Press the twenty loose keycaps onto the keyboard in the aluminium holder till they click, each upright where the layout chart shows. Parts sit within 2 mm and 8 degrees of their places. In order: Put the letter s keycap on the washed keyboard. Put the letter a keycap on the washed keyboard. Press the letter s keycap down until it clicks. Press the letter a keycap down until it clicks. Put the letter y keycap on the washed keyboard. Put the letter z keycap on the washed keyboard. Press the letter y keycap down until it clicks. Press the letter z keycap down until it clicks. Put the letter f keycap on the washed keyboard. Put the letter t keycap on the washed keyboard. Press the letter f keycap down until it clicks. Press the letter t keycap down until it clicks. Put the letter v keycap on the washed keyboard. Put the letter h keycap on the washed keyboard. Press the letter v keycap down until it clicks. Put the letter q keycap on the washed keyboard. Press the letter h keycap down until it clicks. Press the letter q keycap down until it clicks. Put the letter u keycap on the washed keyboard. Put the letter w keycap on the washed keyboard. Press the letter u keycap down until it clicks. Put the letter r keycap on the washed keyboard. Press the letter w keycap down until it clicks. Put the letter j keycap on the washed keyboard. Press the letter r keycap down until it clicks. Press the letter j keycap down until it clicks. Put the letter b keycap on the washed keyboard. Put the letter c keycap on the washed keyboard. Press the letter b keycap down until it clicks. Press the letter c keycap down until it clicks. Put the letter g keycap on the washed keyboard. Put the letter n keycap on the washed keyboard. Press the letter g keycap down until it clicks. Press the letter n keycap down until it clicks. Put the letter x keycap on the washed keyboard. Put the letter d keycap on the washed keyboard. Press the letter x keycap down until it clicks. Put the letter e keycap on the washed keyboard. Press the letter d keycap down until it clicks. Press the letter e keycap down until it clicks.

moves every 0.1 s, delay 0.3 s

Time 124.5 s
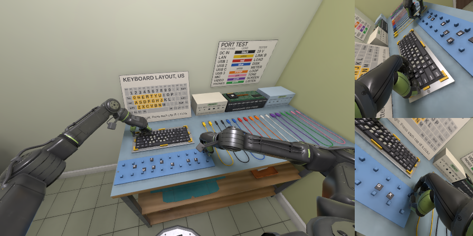C540 R533624334500600500471500596003t518533606i518559608m506543570r491540562l479539556e615576287 L452623358500600500402500481014t517474607i517432608m507457574r490460566l479461559e407577285

R499494498m500500497r499500497l500501498
R499494498
R500496499
Rm500501498r500501499l500501499
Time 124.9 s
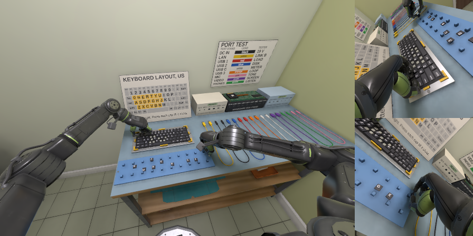C540 R533623333500600500471500596003t518533607i518559608m506543567r491540559l479539553e615576287 L452623358500600500402500481014t517474607i517432608m507457574r490460566l479461559e407577285

hold
hold
Rm500501499r500502499l500501499
hold
hold
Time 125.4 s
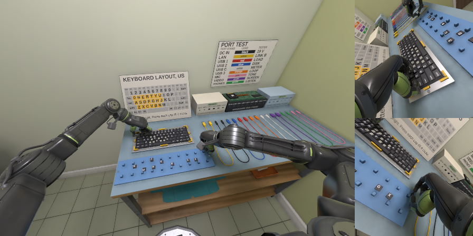C540 R534622333500600500471500596004t518533607i518559608m507544563r490541557l478541551e615575287 L452623358500600500402500481014t517474607i517432608m507457574r490460566l479461559e407577285

R498499497501501496500
R497500495502501492500
R495501494503502489500
R494501492503503486500
R493501491503503484500
R494502491504503484500
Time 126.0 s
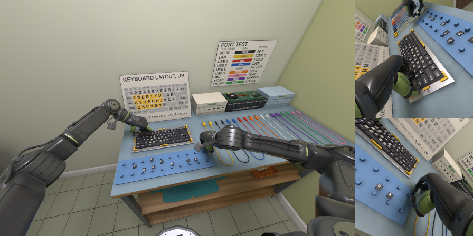C540 R533622333506600502472500596004t518533607i518559608m507545562r490542556l478542551e612577289 L452623358500600500402500481014t517474607i517432608m507457574r490460566l479461559e407577285

R494502491504503484500
R494501491504502484500
R494501493504502486500e471501519
R494501493503502488500e474478525
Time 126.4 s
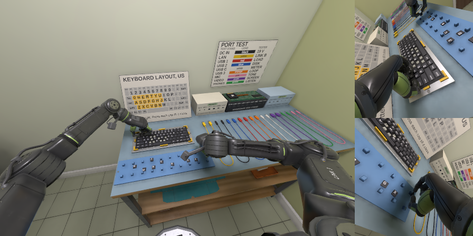C540 R532623330528596506476501597004t518533607i518559608m507545562r490542556l478542551e601582298 L452623358500600500402500481014t517474607i517432608m507457574r490460566l479461559e407577285

R496501495502501491500e478464525
R498500497501501494500e482465519
R500499497500501496500e488478511
R500499498500501498500e493487506
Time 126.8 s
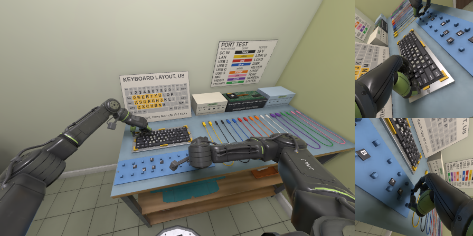C540 R530624327547587510479500598004t518533607i518559608m507545562r490542556l478542551e589580308 L452623358500600500402500481014t517474607i517432608m507457574r490460566l479461559e407577285

R500502499e497493503
R500504499e497497501
R500504499e498497501
R500504499t500505498i501494497r500501500e498494502
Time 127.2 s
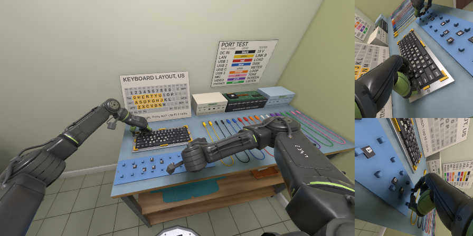C540 R530624326554584511481500598004t518533607i518559608m507545562r490542556l478542551e583570313 L452623358500600500402500481014t517474607i517432608m507457574r490460566l479461559e407577285

Rt500502499i500497499e498494502
R500501499t500499500i500501500r500499500
Rt500497500i500503500r500499500e499497501
Rt500495500i499505500
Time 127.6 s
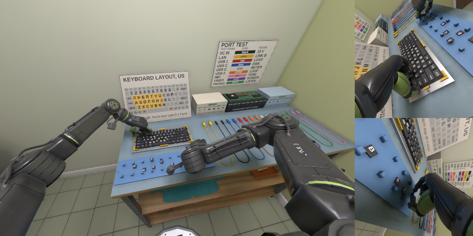C540 R530626326554584511481500598004t517533607i518559608m507545562r490542556l478542551e582568314 L452623358500600500402500481014t517474607i517432608m507457574r490460566l479461559e407577285

Ri499506500m500499504r500500503l500499503
Rt500498500m500498507r500499504
R500497499i500502499m500498507r500497504l501498506
R500494499m500500506r500499505l500499503e498490502
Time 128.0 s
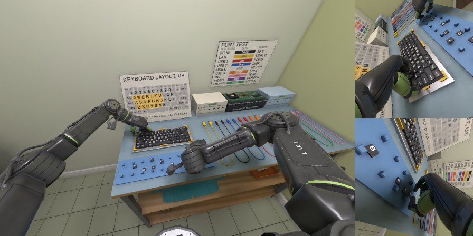C540 R531627326554584510481500598009t517530607i518562608m507545562r490542556l478542551e582566315 L452623358500600500402500481014t517474607i517432608m507457574r490460566l479461559e407577285

R500493499498494501500m500500505r500500504l500500503
R500494499496486503500r500501503l500500502
R501495500492477505500r500500502
R502496500489469507500r500500502
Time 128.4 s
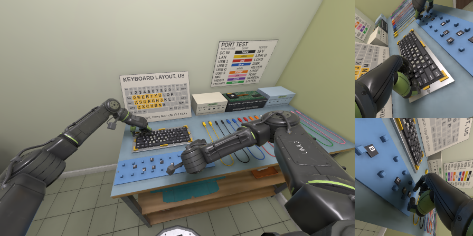C540 R531626326554584510481500598011t517528607i517565608m507543571r490540562l478540556e581565315 L452623358500600500402500481014t517474607i517432608m507457574r490460566l479461559e407577285

R502497500488466508500l501500501
R502498499487465509500
R501498500487464509500
R501498500488465509500l500499501
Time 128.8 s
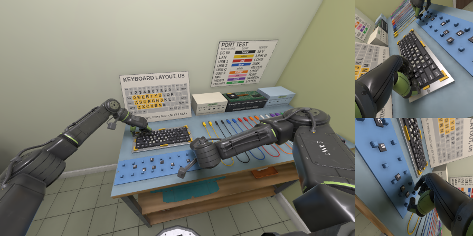C540 R530624326543589516450509586012t517528607i518566608m507543574r490540565l478540558e596559308 L452623358500600500402500481014t517474607i517432608m507457574r490460566l479461559e407577285

R501499500489468508500
R500499501490470508500
R500499501490472507500
R500499501491474507500
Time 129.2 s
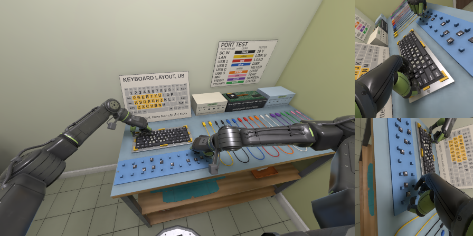C540 R530624326523596516412513546012t517528607i518566608m507543574r490540566l479540559e613555294 L452623358500600500402500481014t517474607i517432608m507457574r490460566l479461559e407577285

R499500501491475506500
R499500500493480505500
R499499499495486504500
R499499498497493502500
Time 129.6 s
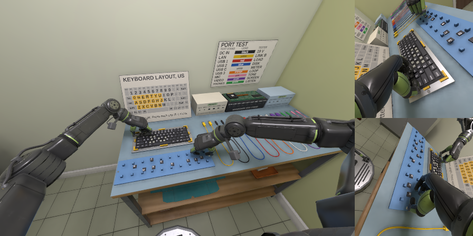C540 R530624326507599508400506504012t517528607i518566608m507543574r490540566l479539560e615554291 L452623358500600500402500481014t517474607i517432608m507457574r490460566l479461559e407577285

R499499498499497500500
R500499499500499500500
R500499499
hold
